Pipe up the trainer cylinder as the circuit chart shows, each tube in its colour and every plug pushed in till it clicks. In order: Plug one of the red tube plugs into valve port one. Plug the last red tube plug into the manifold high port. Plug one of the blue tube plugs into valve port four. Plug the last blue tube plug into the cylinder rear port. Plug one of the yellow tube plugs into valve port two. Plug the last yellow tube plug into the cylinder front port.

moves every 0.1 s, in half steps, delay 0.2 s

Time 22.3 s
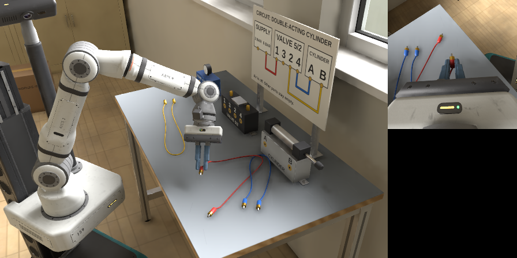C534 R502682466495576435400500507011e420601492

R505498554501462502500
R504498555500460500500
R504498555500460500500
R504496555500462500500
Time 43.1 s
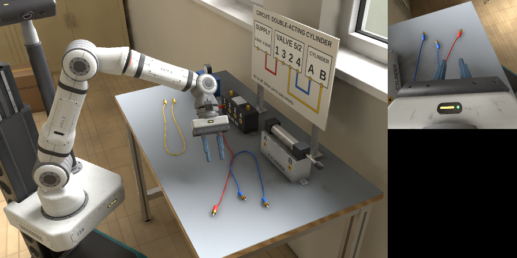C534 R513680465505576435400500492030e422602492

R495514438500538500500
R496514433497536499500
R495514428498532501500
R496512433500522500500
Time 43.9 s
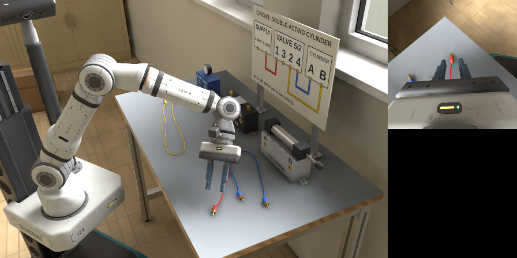C534 R512686440481576437404499528030e435609482

R499500496
hold
hold
hold
R497520495500498500500
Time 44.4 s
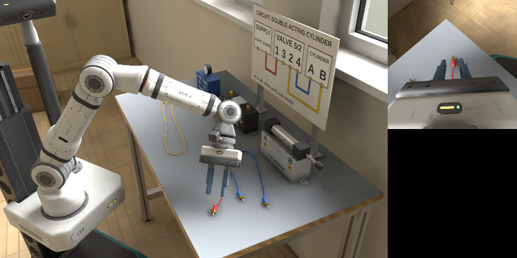C534 R512686439482575437404500528030e435609482

R494540492500496500500
R495546489500496500500
R496538491500496500500
R497528492
R498518497
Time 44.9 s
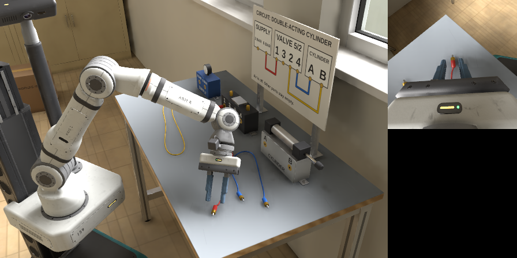C534 R511694437483575436403500526030e436610481

R500510500
hold
hold
R500498500500500500470
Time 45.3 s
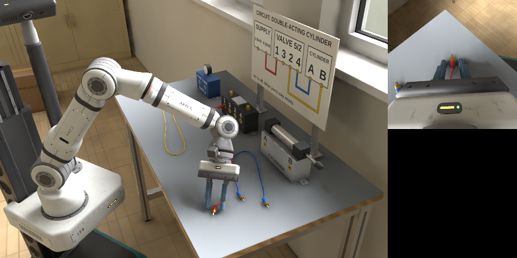C534 R511697436484575436403500525030e437611481

hold
hold
hold
hold
hold
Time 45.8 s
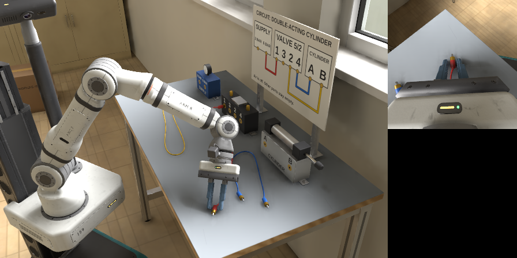C534 R511697436484575436403500525012e437611481

hold
hold
R499474506
R496448515500498500500
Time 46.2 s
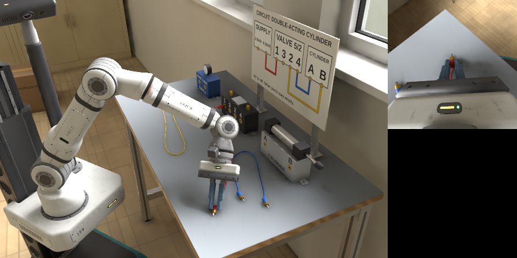C534 R511697436484575436403500525011e437611481

R491440544500492500500
R489450573500486500500
R487462591500478500500
R487474595500470500500
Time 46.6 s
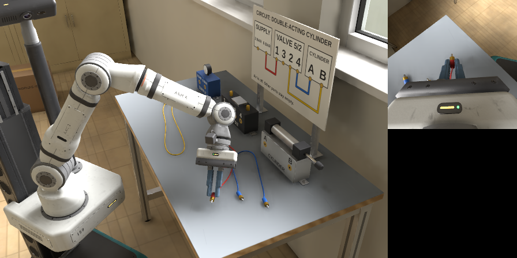C534 R509685448489575435402500517011e430606485

R489486592500464500500
R490490586501464502500
R491492583501464502500
R492494585500462500500
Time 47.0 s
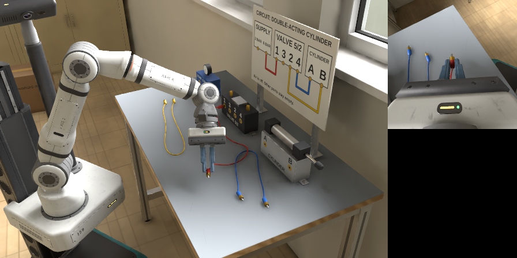C534 R507682465504575434400500495011e420601492

R492496585500462500500
R490496586500464500500
R492498585502464499500
R490498586503462501500
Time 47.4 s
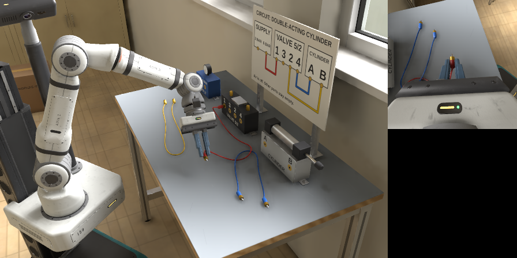C534 R505681483522575437405500467011e411598496

R490498586501462502500
R492498588500462500500
R492498588500462500500
R490500589501464502500
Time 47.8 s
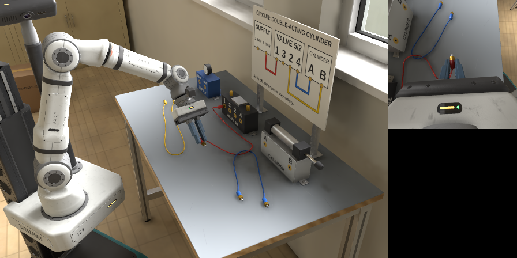C534 R503681502538575446418500442011e404596498

R490500589501464502500
R490500589502462499500
R489500587502462499500
R488502590500462500500
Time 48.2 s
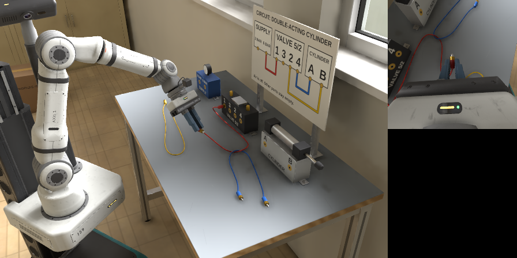C534 R500681524553575460440500420011e400595500

R488502590500462500500
R488502590501462502500
R488504590501462502500
R488504590500462500500
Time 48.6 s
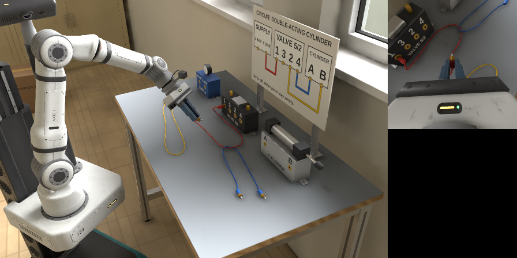C534 R497681540561575474461499408011e398595502

R487504591502462499500
R487504591503462501500
R487506591501462502500
R485506589500462500500
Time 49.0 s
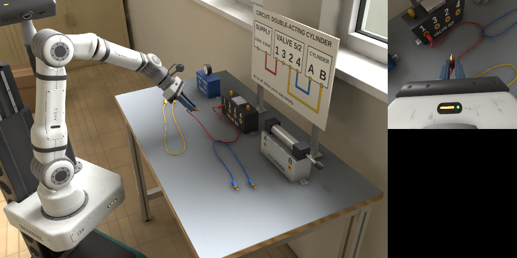C534 R494682560565575492489500401011e397595505

R487506591500462500500
R487506591500462500500
R487506595502464499500
R488508600503464501500
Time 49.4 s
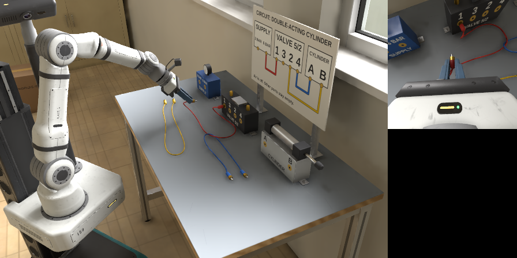C534 R491683580565575510517499401011e399597510

R491510598501470502500
R495512590500480500500
R504512574500488500500
R512512557
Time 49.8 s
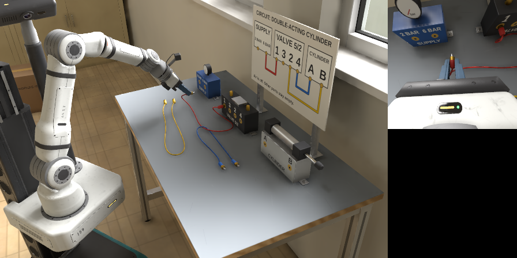C534 R489686602561575524538499407011e403601519

R517512532502496499500
R517510515
R512504504
hold
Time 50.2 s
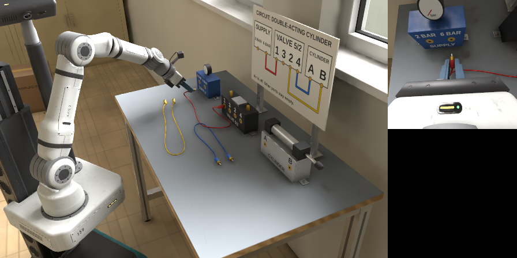C534 R492688609561575526540500408011e407604525

hold
R500500500
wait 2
R519496507
R538494513
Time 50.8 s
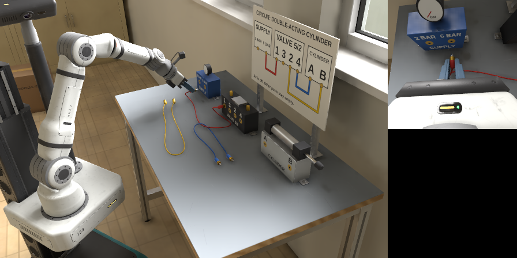C534 R493688609561575526540500408011e407604525

R541496514
R529496511
R521498510
R517500508
